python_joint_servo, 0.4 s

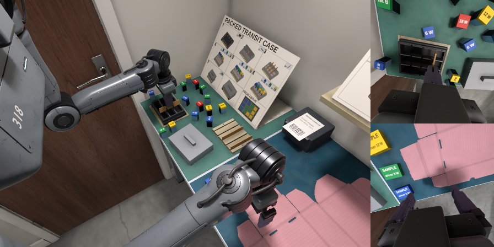R joints -2 -1 -10 103 -5 -102 15, 414 -168 134, 0 0 -100, 0 -100 0, 94. L joints -9 -1 12 102 27 -93 -32, 357 356 76, 0 0 -100, 11 -99 0, 2. Torso joints 595. Base. Camera 239 -351 739, 15 64 -75, 92 -37 -13
right.servo_j([-0.029, -0.013, -0.176, 1.806, -0.081, -1.781, 0.255])
right.gripper.move(0.094)
left.servo_j([-0.156, -0.012, 0.208, 1.775, 0.465, -1.625, -0.561])
left.gripper.move(0.002)
torso.move(0.595)
base.move(0.000, 0.000, 0.000)

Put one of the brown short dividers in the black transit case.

left.servo_j([-0.155, -0.023, 0.222, 1.751, 0.459, -1.596, -0.572])
left.gripper.move(0.000)
